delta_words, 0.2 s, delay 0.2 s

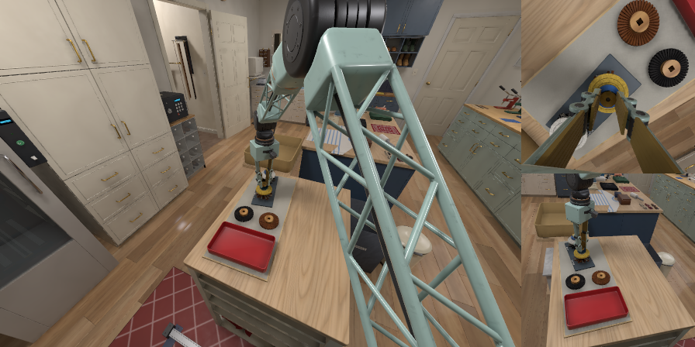R 19 591 735, 0 100 0, -91 0 -40, 30. Camera 719, 0 59 81, 100 0 0

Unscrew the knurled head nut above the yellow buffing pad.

R right 0 tipaway 0 close 10
